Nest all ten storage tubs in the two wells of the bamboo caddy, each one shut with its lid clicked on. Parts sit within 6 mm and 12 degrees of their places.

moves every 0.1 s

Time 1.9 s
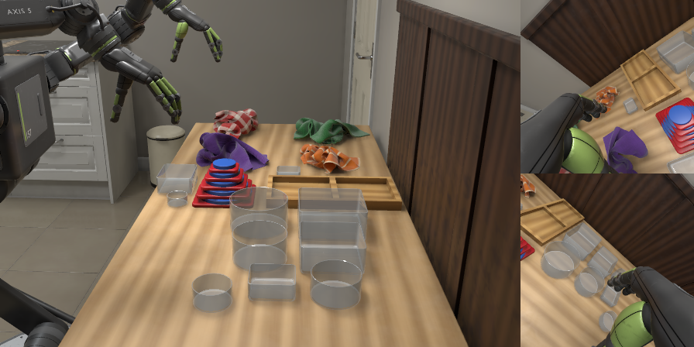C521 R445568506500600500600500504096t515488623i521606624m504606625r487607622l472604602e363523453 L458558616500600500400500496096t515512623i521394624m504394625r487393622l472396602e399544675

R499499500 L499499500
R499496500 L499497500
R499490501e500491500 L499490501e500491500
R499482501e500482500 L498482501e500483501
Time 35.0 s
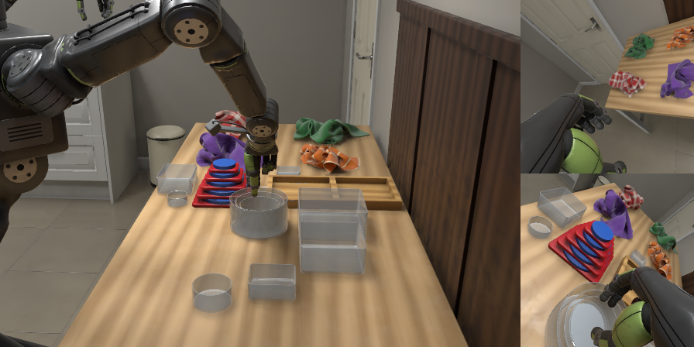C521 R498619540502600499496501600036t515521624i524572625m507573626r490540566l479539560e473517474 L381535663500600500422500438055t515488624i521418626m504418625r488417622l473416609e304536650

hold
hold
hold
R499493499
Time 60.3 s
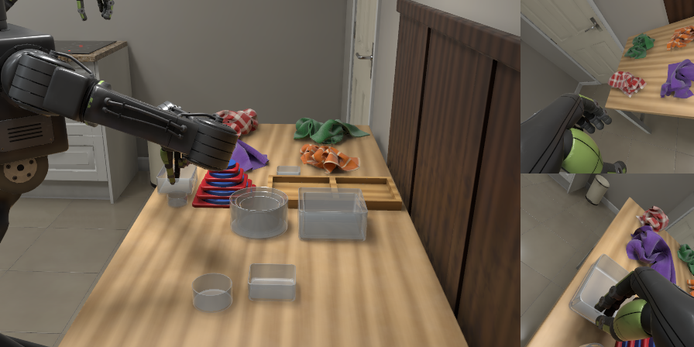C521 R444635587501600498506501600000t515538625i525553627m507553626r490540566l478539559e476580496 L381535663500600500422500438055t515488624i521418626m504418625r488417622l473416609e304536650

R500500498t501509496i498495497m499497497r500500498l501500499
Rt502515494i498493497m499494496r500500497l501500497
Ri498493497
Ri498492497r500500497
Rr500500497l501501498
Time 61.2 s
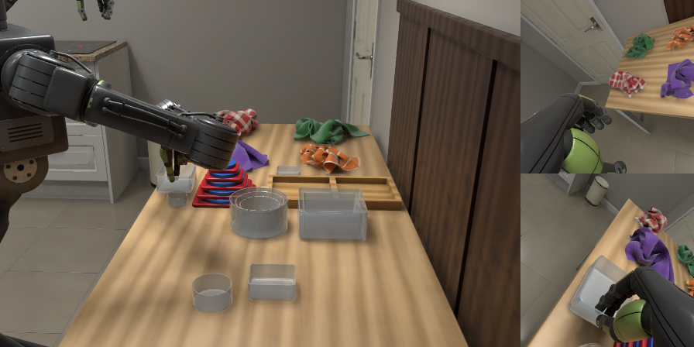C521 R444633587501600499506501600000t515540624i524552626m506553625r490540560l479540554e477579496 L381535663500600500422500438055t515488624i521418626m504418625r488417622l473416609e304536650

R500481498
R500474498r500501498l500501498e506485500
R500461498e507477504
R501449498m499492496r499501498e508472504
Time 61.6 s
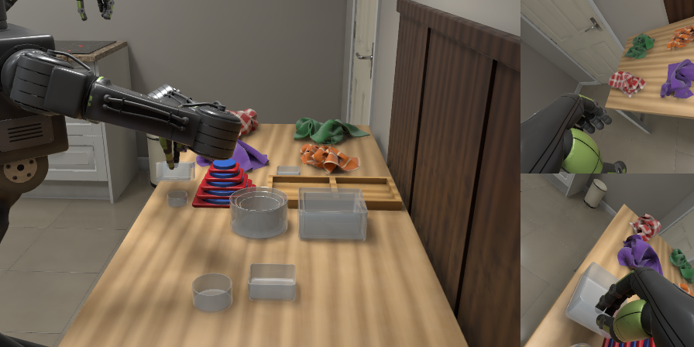C521 R444622587501600500506500600000t515540624i524553626m506554626r490541557l479541552e479573496 L381535663500600500422500438055t515488624i521418626m504418625r488417622l473416609e304536650

R504443497500502500500e508469502
R510447493500505500500
R526465485500513500500
R541486477500521500500
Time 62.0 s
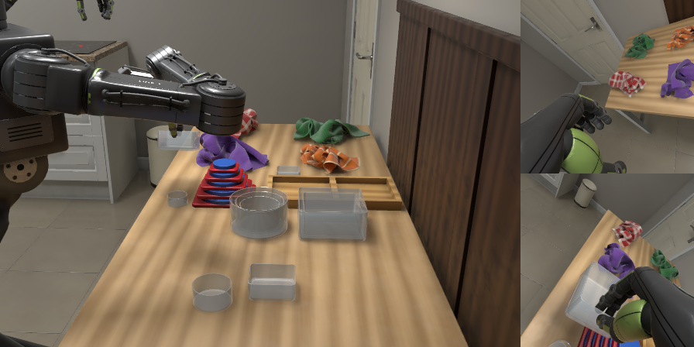C521 R449601584501600500516500599000t515540624i524553626m506554626r490542556l478541552e481561493 L381535664500600500422500438055t515488624i521418626m504418625r488417622l473416609e304536650

R548497473500524500500
R549500472500525499500
R549500473500525499500e497495470
R548499474500525499500e497494473
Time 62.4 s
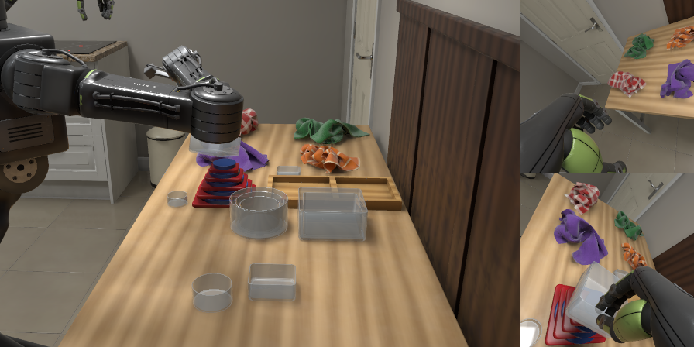C521 R468600574501600500547500588000t515540624i524553626m506554626r490542556l478541552e480560478 L381535663500600500422500438055t515488624i521418626m504418625r488417622l473416609e304536650

R548499474500525499500e496496477
R548499474500525499500e496498481
R548498473500525499500e496498485
R548499473500525499500e497497487
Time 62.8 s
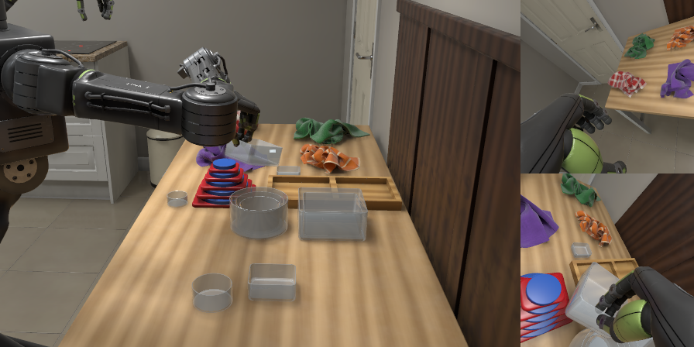C521 R489600562502600499577499564000t515540624i524553626m506554626r490542556l478541552e479559470 L381535663500600500422500438055t515488624i521418626m504418625r488417622l473416609e304536650

R548499473500525499500
R547499474500524499500
R548498474500525499500
R548500474500525499500
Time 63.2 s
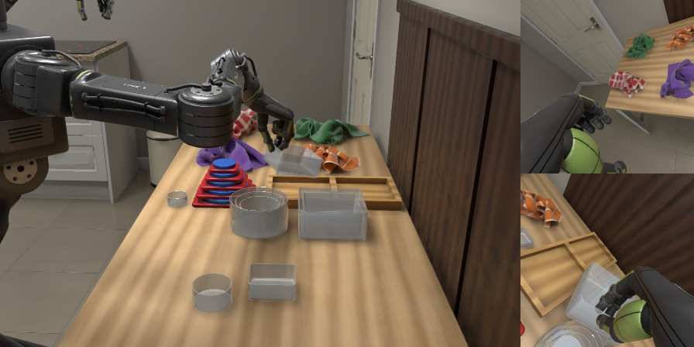C521 R510600550502600499595499531000t515540624i524553626m506554626r490542556l478541552e478558467 L381535663500600500422500438055t515488624i521418626m504418625r488417622l473416609e304537650

R546501475500524499500
R541504477500522499500
R527511485500514499500e501501504
R512517493500506499500
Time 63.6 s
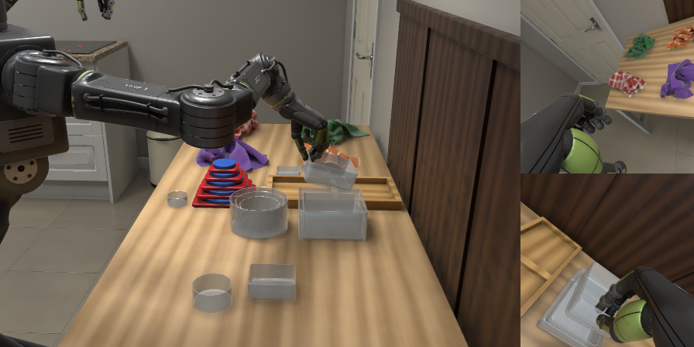C521 R529602539502600498600498497000t515540624i524553626m506554626r490542556l478541552e478559468 L381535663500600500422500438055t515488624i521418626m504418625r488417622l473416609e304537650

R503512498500502499500
hold
hold
hold
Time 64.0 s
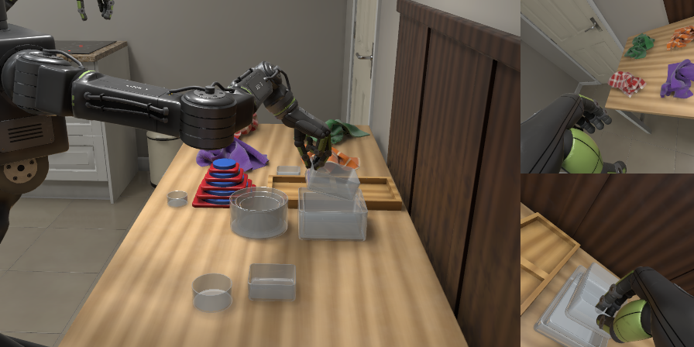C521 R531606538503600498600497494000t515540624i524553626m506554626r490542556l478541552e478560469 L381535663500600500422500438055t515488624i521418626m504418625r488417622l473416609e304537650

hold
hold
R498498499
hold
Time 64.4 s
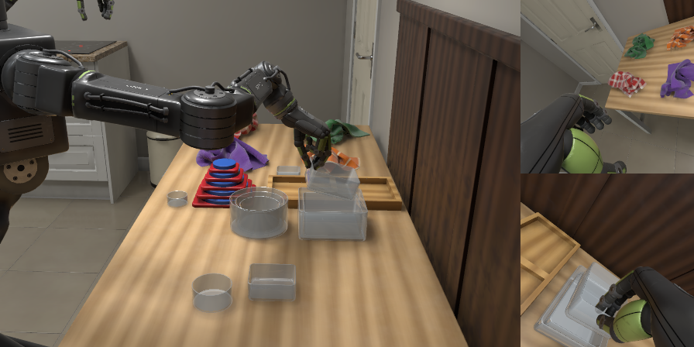C521 R531606538503600498600497494000t515540624i524553626m506554626r490542556l478541552e478559469 L381535663500600500422500438055t515488624i521418626m504418625r488417622l473416609e304537650

hold
hold
R501501498499503498500
R502504496498505495500
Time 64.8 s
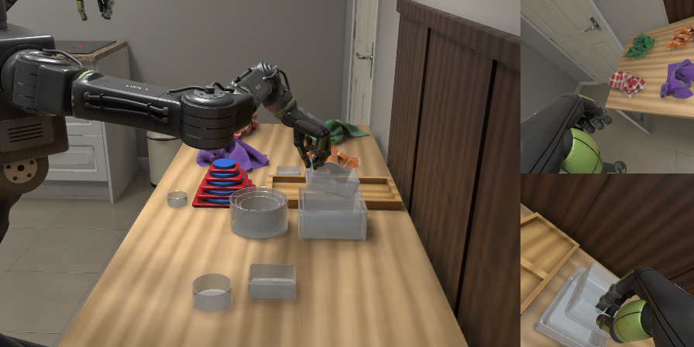C521 R531606538504600497600496493000t515540624i524553626m506554626r490542556l478541552e478560469 L381535663500600500422500438055t515488624i521418626m504418625r488417622l473416609e304537650

R501507496
R500511498
R499520499
R499527499
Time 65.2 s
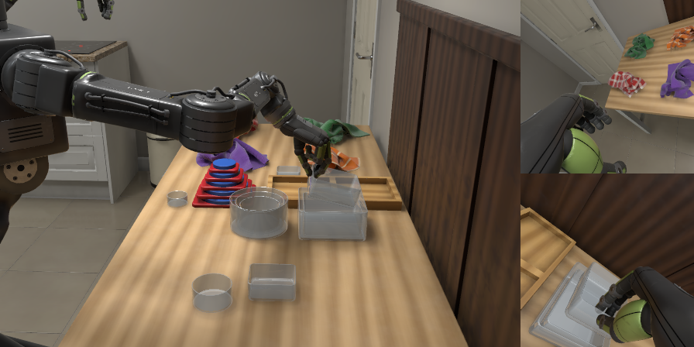C521 R531612537507600496599493490000t515540624i524553626m506554626r490542556l478541552e478562469 L381535663500600500422500438055t515488624i521418626m504418625r488417622l473416609e304537650

R498530499t501513496r500501499l500501499
R497529500
R496522500
R497514500
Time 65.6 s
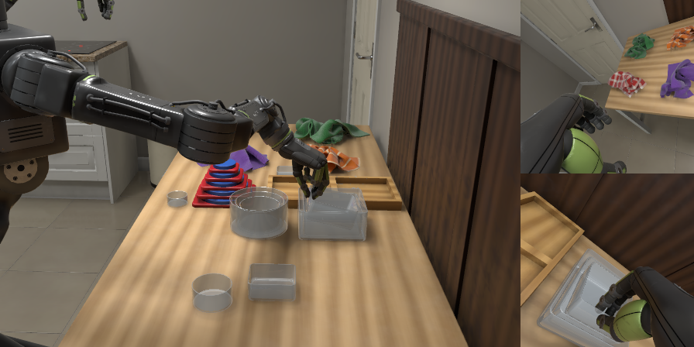C521 R531625537507600495599493490000t514540624i524553626m506554626r490543555l478542551e477567470 L381535663500600500422500438055t515488624i521418626m504418625r488417622l473416609e304537650

R498506499
hold
R499499499501500500500
hold
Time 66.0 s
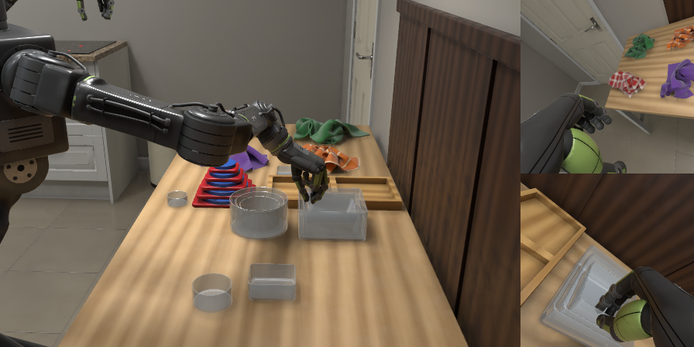C521 R530627537507600496599493490000t514540624i524553626m506554626r490543555l478542551e477568470 L381535663500600500422500438055t515488624i521418626m504418625r488417622l473416609e304537650

hold
R500498499t501510497i498493498m500494497
R501498499t500503499i499498499m500498499
R501497499t500499500i500501500m500501500
R501497500t500497500i500503500m500503500
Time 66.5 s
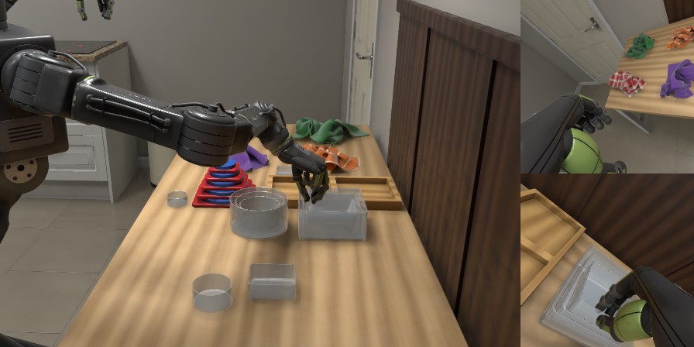C521 R531627537507600496599493490000t514539625i524553626m506554626r490543555l478542551e477568470 L381535663500600500422500438055t515488624i521418626m504418625r488417622l473416609e304537650

R501496500t500495500i500505500m500505500
R500495499t501492499i501511500m500507499r500499504l500498503
R499493499t501495500i500507500m500505500l501497505e501495500
R499491499i500503500r500498507l500499503e501495500
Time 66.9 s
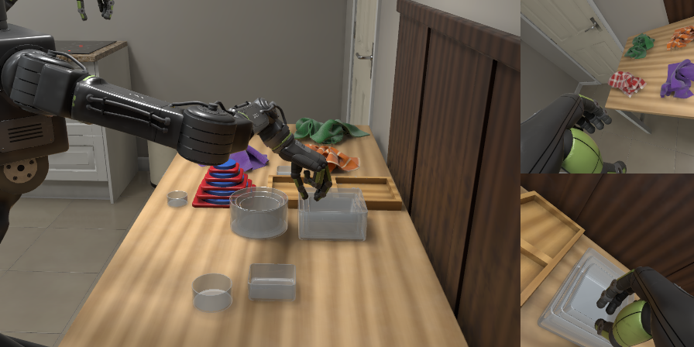C521 R531625537507600496599493490015t515532624i524562626m506561625r490542558l478540553e477567470 L381535663500600500422500438055t515488624i521418626m504418625r488417622l473416609e304536650

R500492499r500499503l501499505e501496500
R499494499i500499499r500500502
R499495500t500501500r500500502l501499504
R500497500
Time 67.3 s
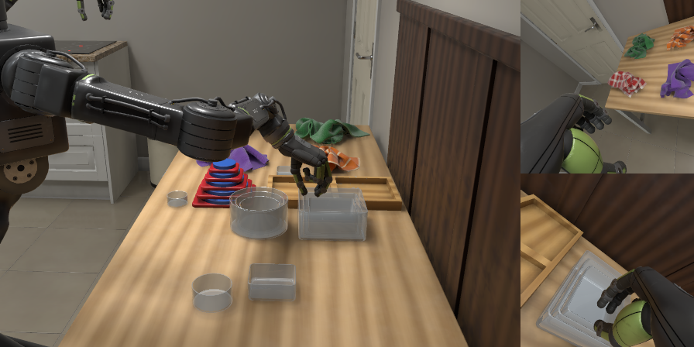C521 R531622537507600496599493490015t515532625i524561625m506562626r490541562l479539558e477565470 L381535663500600500422500438055t515488624i521418626m504418625r488417622l473416609e304537650

Rr500500502
Rr500500502l500500501
R499498499t500494500i500506501m501505500r500500502
R497491501500498500500t500482500i500518501m501517500
